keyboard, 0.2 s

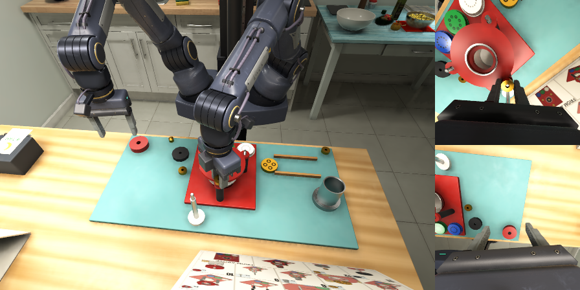R -287 452 478, 0 100 0, -100 0 -6, 78. L -9 513 357, 0 100 0, 55 0 -84, 26. Base. Camera 1495, -2 73 68, 100 3 0

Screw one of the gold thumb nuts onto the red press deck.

L> e18 x13
